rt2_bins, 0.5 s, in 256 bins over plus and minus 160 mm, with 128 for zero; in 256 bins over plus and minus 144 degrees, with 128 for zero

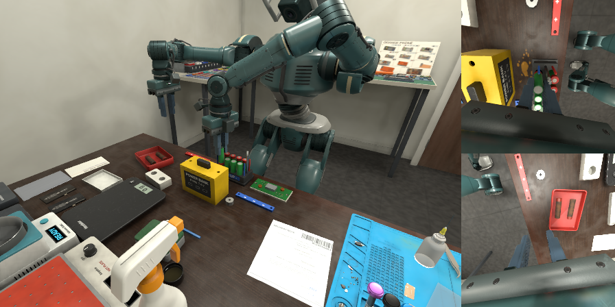R 418 -332 170, 0 0 -100, 100 0 0, 32. L 437 -71 96, 0 0 -100, -98 21 0, 16. Base. Camera 950 316 436, -72 -49 -48, -57 82 0

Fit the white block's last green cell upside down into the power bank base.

0 128 128 128 128 128 128 182 127 128 119 128 128 128 234 128 128 128
